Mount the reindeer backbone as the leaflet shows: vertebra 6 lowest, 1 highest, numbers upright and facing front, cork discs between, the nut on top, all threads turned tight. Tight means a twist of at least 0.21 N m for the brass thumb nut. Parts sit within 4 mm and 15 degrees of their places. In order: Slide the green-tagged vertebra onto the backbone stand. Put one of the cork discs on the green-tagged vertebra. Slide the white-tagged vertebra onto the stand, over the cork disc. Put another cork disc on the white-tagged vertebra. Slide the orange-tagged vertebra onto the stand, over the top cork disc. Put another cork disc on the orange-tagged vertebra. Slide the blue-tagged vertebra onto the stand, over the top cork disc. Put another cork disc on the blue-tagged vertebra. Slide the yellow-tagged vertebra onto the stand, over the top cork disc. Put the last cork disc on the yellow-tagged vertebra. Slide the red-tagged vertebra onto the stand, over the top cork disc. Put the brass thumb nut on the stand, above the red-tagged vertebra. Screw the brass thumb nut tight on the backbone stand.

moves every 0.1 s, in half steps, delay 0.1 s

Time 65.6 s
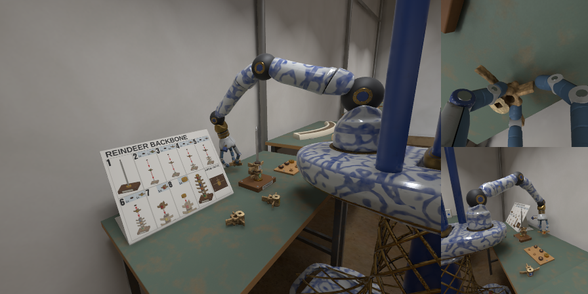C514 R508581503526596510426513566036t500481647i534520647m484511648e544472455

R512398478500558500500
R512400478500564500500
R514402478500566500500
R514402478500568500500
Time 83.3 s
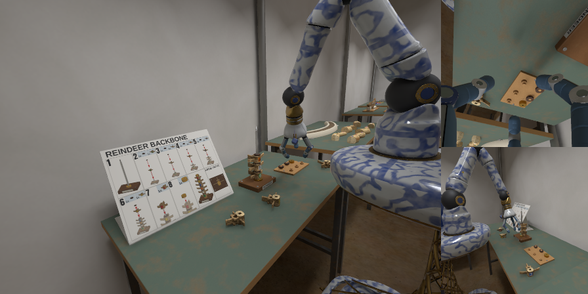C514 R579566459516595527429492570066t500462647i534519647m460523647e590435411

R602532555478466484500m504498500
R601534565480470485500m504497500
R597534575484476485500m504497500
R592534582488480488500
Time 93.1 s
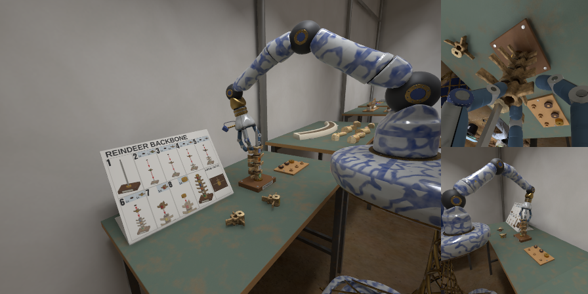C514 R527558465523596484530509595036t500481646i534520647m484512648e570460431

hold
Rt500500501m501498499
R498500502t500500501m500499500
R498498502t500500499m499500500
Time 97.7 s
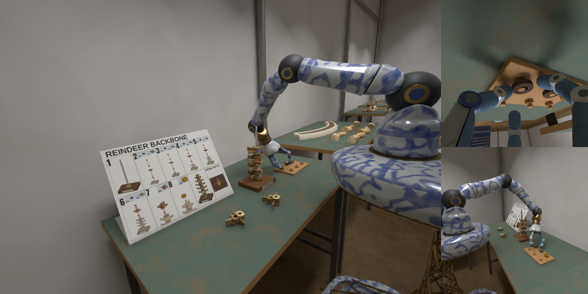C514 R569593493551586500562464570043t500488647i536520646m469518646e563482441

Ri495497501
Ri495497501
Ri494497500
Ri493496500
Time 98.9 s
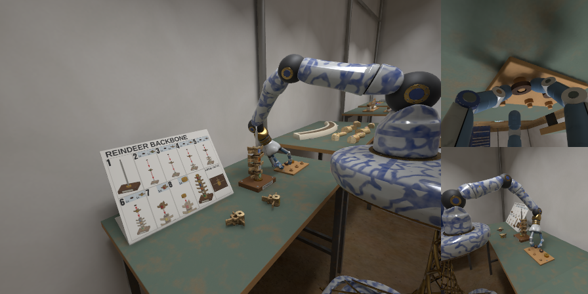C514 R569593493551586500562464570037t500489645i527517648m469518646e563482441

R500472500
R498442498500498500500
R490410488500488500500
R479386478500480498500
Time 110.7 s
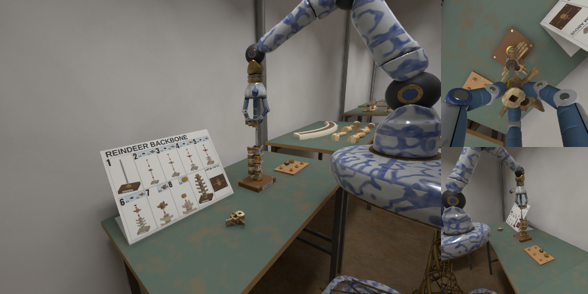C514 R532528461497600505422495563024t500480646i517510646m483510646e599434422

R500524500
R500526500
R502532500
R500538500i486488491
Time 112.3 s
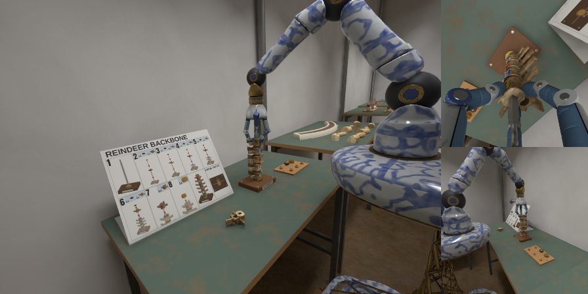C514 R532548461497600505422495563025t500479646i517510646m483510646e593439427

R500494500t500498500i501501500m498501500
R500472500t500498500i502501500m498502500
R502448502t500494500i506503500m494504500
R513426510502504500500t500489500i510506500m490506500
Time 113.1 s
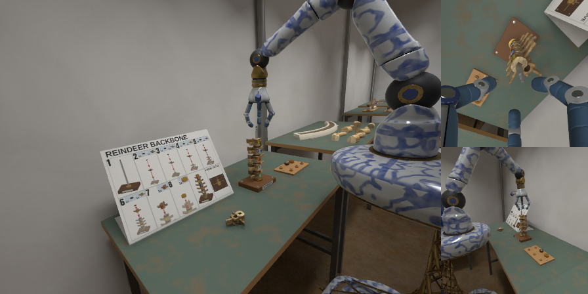C514 R540531468497599512430490571057t500463646i532518647m468518647e603432421

R576520569523542496500
R574524567525544494500
R570532566524546492500
R567544564524546488500
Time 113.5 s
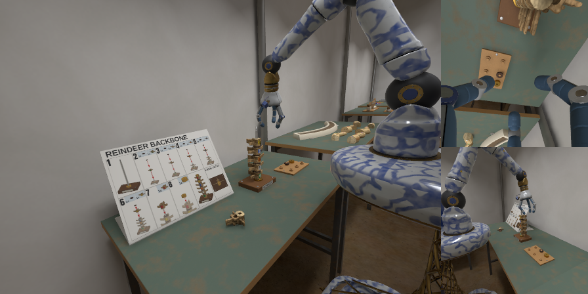C514 R557537484507596527455479587060t500462646i533519647m467519646e602433422

R562556557523544485500
R556570552520542487500e447540536
R551582547518538487500
R544596540514530488500
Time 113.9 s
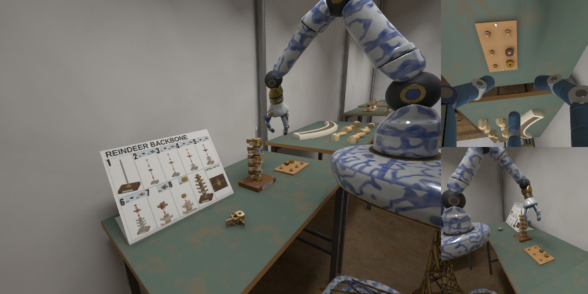C514 R570550497526590535483468593060t500462646i533519647m467519646e591441429

R534606530511520492500
R530612525507512495500
R527606521
R520586513
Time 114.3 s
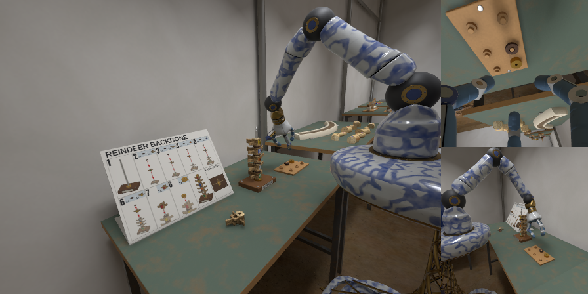C514 R578573504536586536494463593060t500462646i533519647m467519646e578456438

R513560508
R506530503
R502508500
R500500500
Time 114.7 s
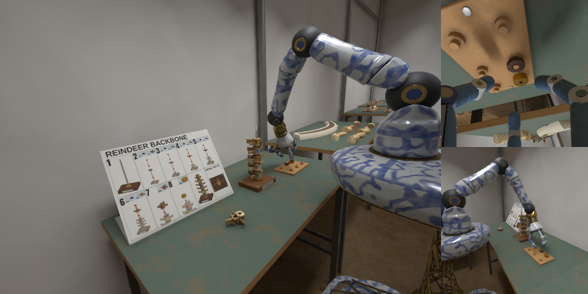C514 R581584505536586536494463593060t500462646i533519647m467519646e575462441

R500500500
Rt500510500i503502500m502499500
Rt500510503
Rt500511503
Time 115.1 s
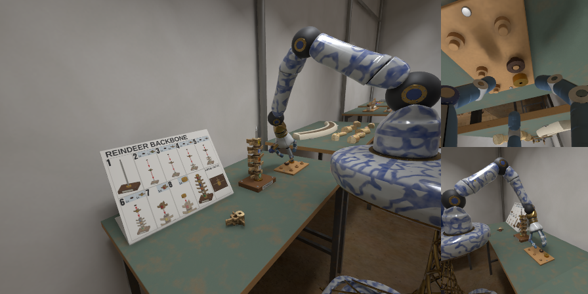C514 R581584505536586537494463593056t500469647i535520647m468518646e575462441

Rt500513501
Rt500517498
hold
hold
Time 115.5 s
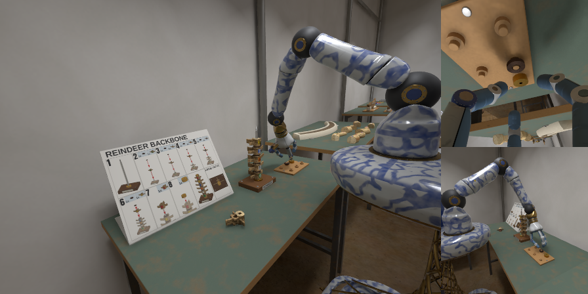C514 R581584505536586537494463593045t500486647i536521646m469518646e575462441

hold
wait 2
R503514496
R505528493
R505532495
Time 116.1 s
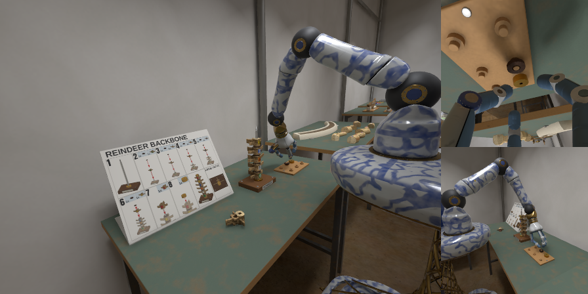C514 R581586505536586537494463593043t500489647i536521646m469518646e574464441

R502528498
R500524498
R500520500
R497512504
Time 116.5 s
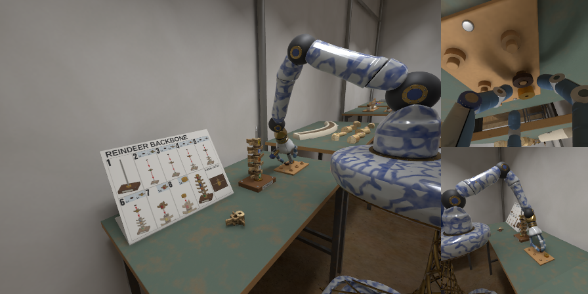C514 R582592504536586537494463593043t500489647i536521646m469518646e571469442

R495502505
hold
hold
R500500500i494496500
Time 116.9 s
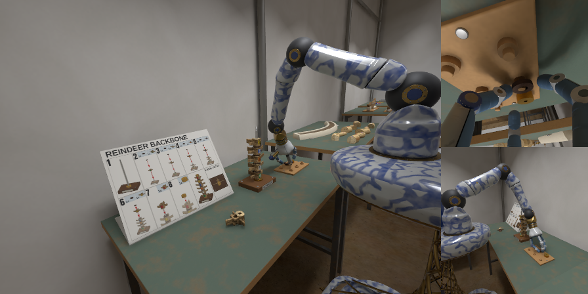C514 R581593505536586537494463593043t500488647i536521646m469518646e571469442

Ri495497501
Ri495497501
Ri494497500
Ri493496499
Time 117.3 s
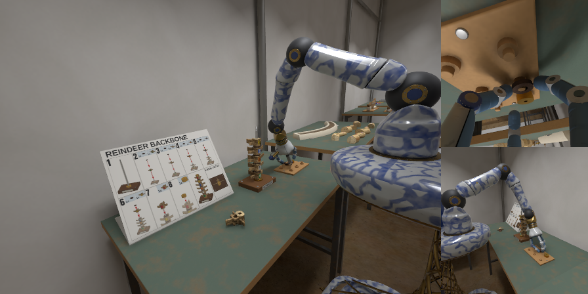C514 R581593505536586537494463593040t500488647i531518647m469518646e571469442

Ri493496499
Rt500500499i493495499
Ri494495499
Rt500502498i494494499
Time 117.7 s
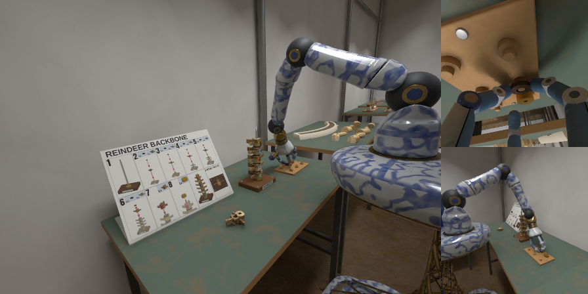C514 R581593505536586537494463593037t500487647i526516647m469518646e571469442

Rt500503498i494494498
Rt500505498i493493498
hold
R500496500
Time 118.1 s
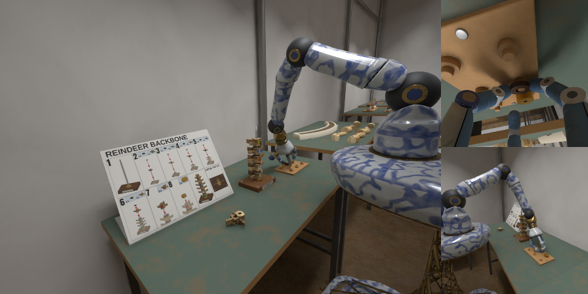C514 R581593505536586537494463593036t500487646i526515648m469518646e571469442

R500472500
R496442497
R488408488t500501500i496498498e540430478
R479386480t500502501i494497498
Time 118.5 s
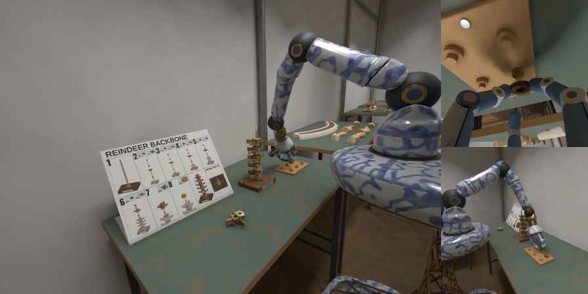C514 R580584504535586537494463593036t500487646i526515648m469518646e576459439

R476376476t500503501i493496497
R472374473t500505500i492494497
R470374473498498498500t500507498i492492497
R468374470500494498500t500508495i493491497
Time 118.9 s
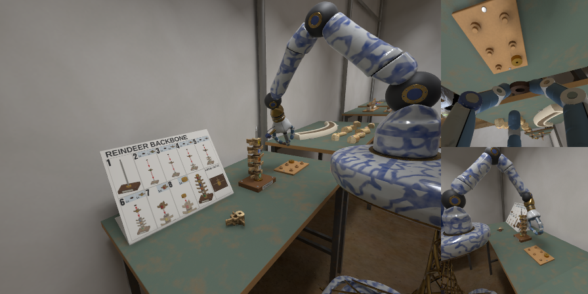C514 R575557499535586537493463593036t500487649i524516647m469518646e587443428

R465378466500486498500
R458386459501476496500
R446404447503470496500
R434426434503468496500
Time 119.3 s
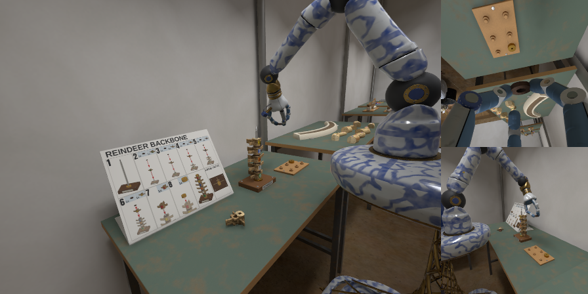C514 R566531491531585543480462590035t500489646i525516647m469518646e598433416

R420458422503466496500
R412490417503466496500
R411506414503468496500
R414510417502472498500
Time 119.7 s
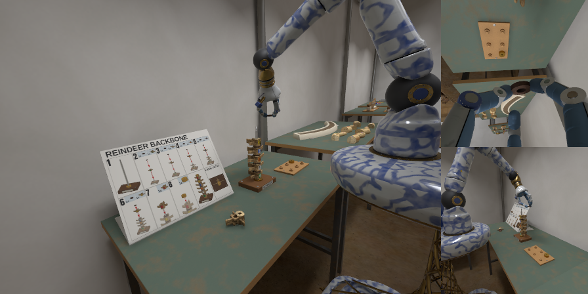C514 R549524474520583551457461581035t500489646i526515647m469518646e597431409

R430510432500482500500
R453508454500490500500
R475504478500494500500
hold
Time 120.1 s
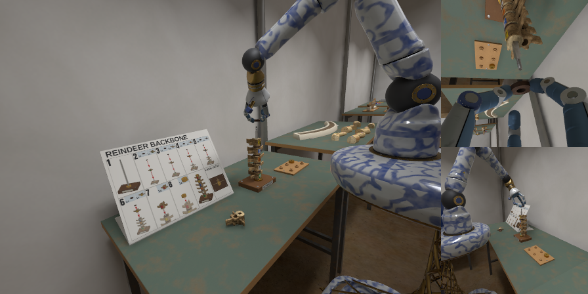C514 R535526461515583554447460575035t500489646i526515647m469518646e593433406

hold
hold
hold
R502514498497500504500
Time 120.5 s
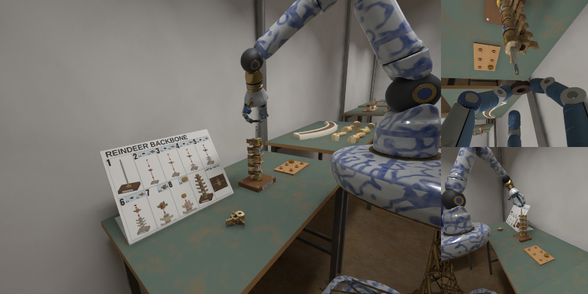C514 R535526460514583554447460575035t500489646i526515647m469518646e593433406

R502528498497502506500
R502530500
R500526500500500502500
R500526500
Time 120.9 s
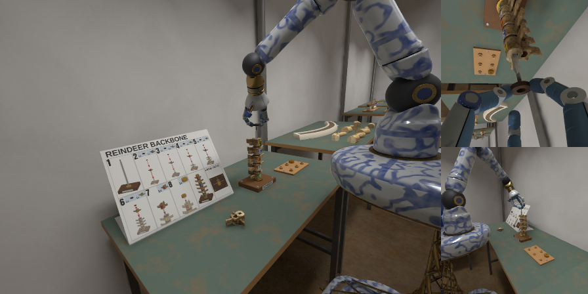C514 R535531460513584553448460576035t500489646i526515647m469518646e591434407

R500528500
R500534500
R500540500
R500536500
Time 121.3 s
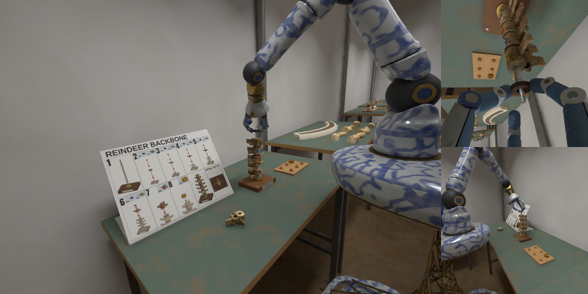C514 R535538460512584553448460576035t500489646i526515647m469518646e587436408

R500526500
R500512500
hold
hold
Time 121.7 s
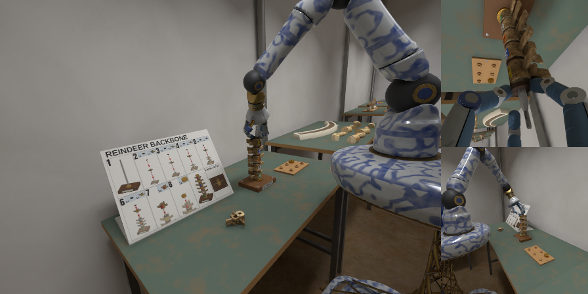C514 R535543460512584553448460576035t500489646i526515647m469518646e586437408

Rt500499500i498498499
R501496496t500499500i499499500
R495478479i501500500
R489464458498498500500i501500500m499501500
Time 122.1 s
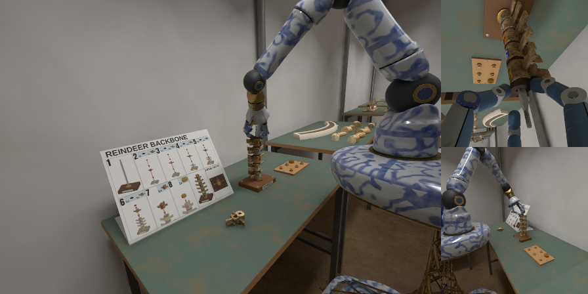C514 R534541458512584553448460576037t500487647i526516648m469518646e587436407

R479472430494486501500t500497500i502501500m497502500
R472492410489470502500t500485500i506503499m492504500
R469520416482450501500t500477500i510506499m488507500
R471544430474434498500t500479500i509505499m489506500
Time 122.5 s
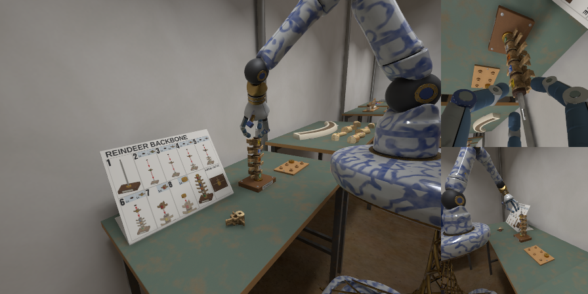C514 R529540441500588548433465565054t500475647i531518647m462521647e591433403

R473552441470424495500i505503500m494504500
R475552445469420491500i501500500m499501500
R473550445470418487500i498498500m502499500
R470550446472418483500i497498500m503498500e474528569
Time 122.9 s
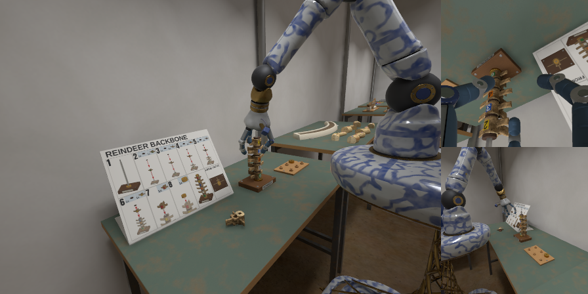C514 R522551427486596523404481521070t500462647i536520647m457525647e590435410

R470552446477420480500m504497500
R467554442479424478500m504497500
R464560433483432479500m505497500
R462566425489444482500m505498500
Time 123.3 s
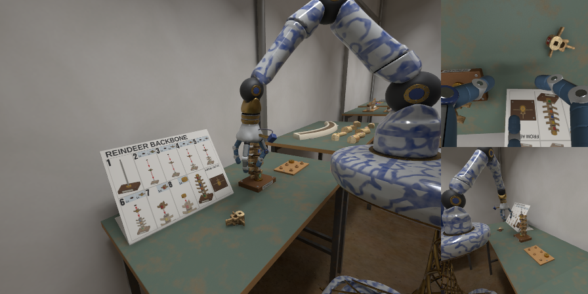C514 R516563413495600503406496467064t500462647i533519647m462522647e579446422

R459572418494468489500m505498500
R459574416m504498500
R467560430
R477540454
